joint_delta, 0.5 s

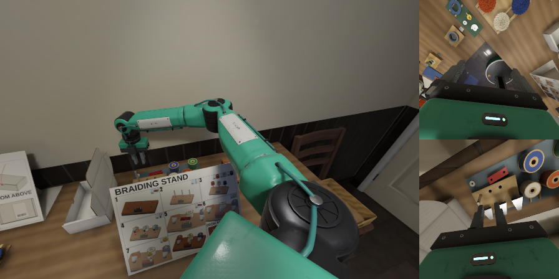R joints 89 41 -99 71 -87 80 -101, 715 -331 150, -1 0 -100, -76 -65 0, 24. L joints 113 51 -100 89 104 -98 38, 624 337 376, 0 0 -100, 0 -100 0, 110. Torso joints 731. Base. Head -53 35. Camera 110 -70 679, 49 -66 -58, -80 -60 0

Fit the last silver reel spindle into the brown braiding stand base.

R482445503442497490480500 L500501500501500500500500 B500500500 E500500
